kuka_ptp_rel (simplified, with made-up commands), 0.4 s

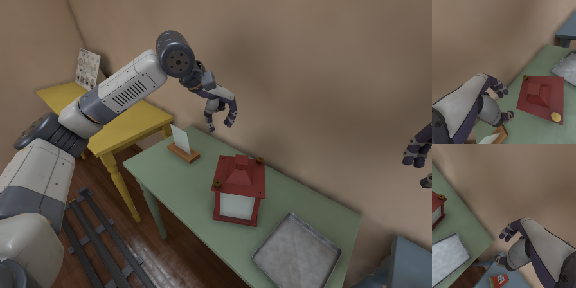R joints 99 59 -65 123 78 -98 60, 479 -228 1159, 0 0 -100, 100 0 0, 38, tips 15 19 124, 24 72 125, 6 73 125, -9 41 66, -21 39 60. L joints 81 50 -55 106 81 -83 16, 554 183 1115, 0 1 -100, -81 59 0, 38, tips 15 -19 124, 24 -72 125, 6 -73 125, -10 -40 66, -21 -39 60. Torso joints 678. Base. Camera 130 31 1402, 73 28 -62, 36 -93 0

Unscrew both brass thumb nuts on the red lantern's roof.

R: PTP_REL {A1 -0.15, A2 -1.31, A3 -0.60, A4 -0.20, A5 -1.06, A6 -0.46, A7 1.77}
R: GRIP(30.8)
R: SET_thumb({thumb_x -0.5, thumb_y 2.3, thumb_z -0.4})
R: SET_index({index_x -0.6, index_y 0.8, index_z -0.5})
R: SET_middle({middle_x 0.0, middle_y 0.1, middle_z -0.5})
R: SET_ring({ring_x -0.1, ring_y -0.2, ring_z 0.0})
R: SET_little({little_x 0.3, little_y 0.4, little_z 0.1})
L: PTP_REL {A1 -3.86, A2 0.96, A3 1.92, A4 -0.44, A5 8.35, A6 1.82, A7 -16.51}
L: GRIP(30.5)
L: SET_thumb({thumb_x 0.0, thumb_y -2.3, thumb_z -0.4})
L: SET_index({index_x -0.5, index_y 0.2, index_z -0.5})
L: SET_middle({middle_x 0.0, middle_y -0.1, middle_z -0.5})
L: SET_ring({ring_x -0.1, ring_y -0.4, ring_z -0.6})
L: SET_little({little_x -0.4, little_y -0.8, little_z 0.5})
